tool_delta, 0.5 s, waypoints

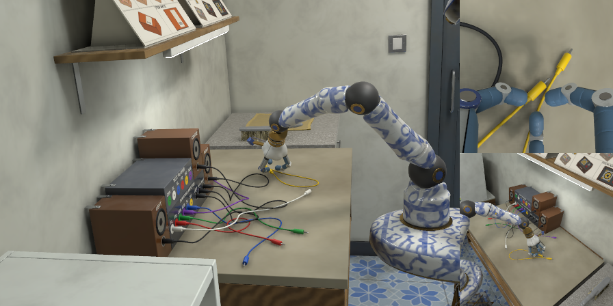R 99 662 1863, -12 84 53, 75 -27 60, 24, tips 0 -20 133, 17 10 132, -18 10 133. Base. Camera 687, -3 30 95, 100 8 0

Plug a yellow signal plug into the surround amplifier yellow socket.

R494496515500500500501t500500501i500500500m500500500 B500500500
